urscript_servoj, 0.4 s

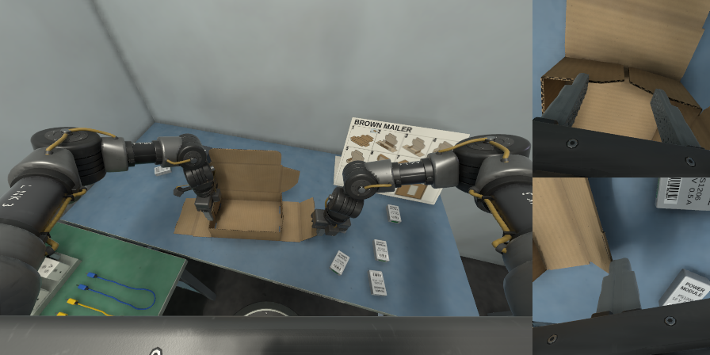R joints 76 32 -114 109 -56 -20 -15, 412 -194 66, 1 13 -99, -5 -99 -13, 0. L joints 76 25 -106 89 -69 -12 60, 501 202 80, -1 1 -100, 100 -6 -1, 69. Torso joints 862. Base. Head 0 52. Camera 120 -3 752, 62 0 -79, 0 -100 0
servoj([1.3211, 0.5615, -1.9935, 1.9037, -0.9700, -0.3444, -0.2673]) # right
rq_move(255) # right
servoj([1.3255, 0.4432, -1.8457, 1.5517, -1.1962, -0.2090, 1.0385]) # left
rq_move(94) # left
set_torso([0.862])
set_base([0.000, 0.000, 0.0000])
set_head([0.0014, 0.9068])

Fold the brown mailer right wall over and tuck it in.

servoj([1.2851, 0.6715, -1.9835, 1.8874, -0.8751, -0.3085, -0.4221]) # right
servoj([1.3084, 0.4360, -1.8508, 1.5309, -1.1716, -0.2204, 1.0265]) # left
rq_move(93) # left
set_torso([0.861])
set_base([0.000, 0.000, 0.0012])
